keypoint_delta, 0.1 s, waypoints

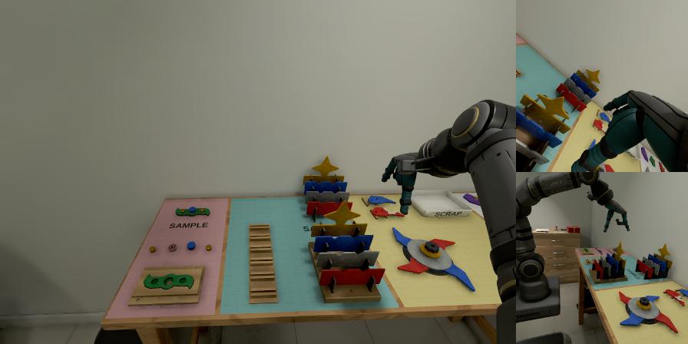R 283 275 395, -1 100 9, 8 -9 99, 61, tips 13 -11 103, 13 89 104, 5 37 62. Base. Camera 529, 0 50 87, 100 0 0

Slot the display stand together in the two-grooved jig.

done
